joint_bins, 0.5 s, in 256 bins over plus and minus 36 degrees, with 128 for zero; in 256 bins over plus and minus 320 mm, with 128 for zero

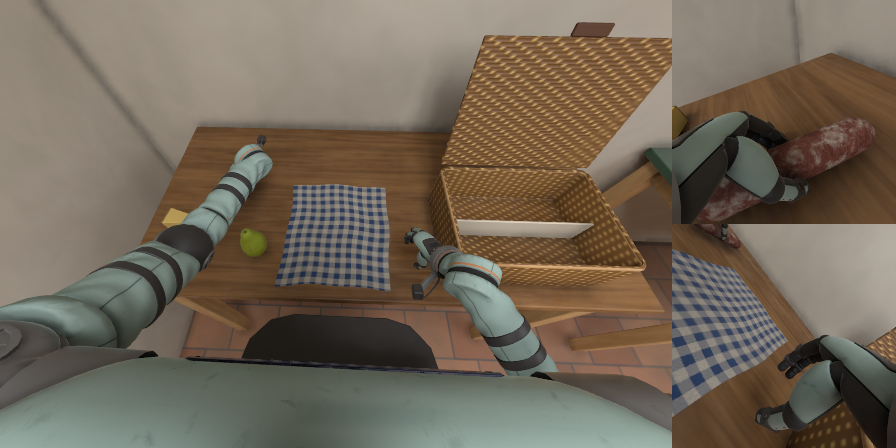R joints -11 27 -25 133 25 -77 44, 334 -171 91, 17 4 -99, 96 24 17, 48, tips 12 9 104, 18 70 105, 3 70 105. L joints 41 14 -15 46 7 -78 147, 623 312 29, 51 -10 -85, 0 -99 12, 35, tips 12 -14 104, 18 -62 105, 4 -61 105. Torso joints 384. Base. Camera 70 3 651, 51 2 -86, 5 -100 0

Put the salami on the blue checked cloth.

128 128 128 128 128 128 128 151 128 128 128 128 128 128 128 128 128 82 143 97 231 156 128 67 63 128 127 128 128 128 128 128 128 128 128 128 128 128
